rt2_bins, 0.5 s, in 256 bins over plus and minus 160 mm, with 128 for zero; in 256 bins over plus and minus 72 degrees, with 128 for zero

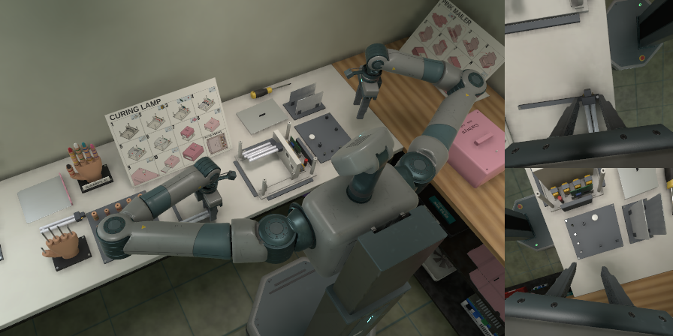R 459 -360 189, 0 0 -100, 90 -44 0, 60. L 395 299 27, 0 0 -100, -100 0 0, 48. Base. Camera -354 589 1464, 49 -30 -82, -47 -88 4

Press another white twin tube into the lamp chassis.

0 128 128 128 128 128 128 136 128 128 128 128 127 128 239 128 128 128
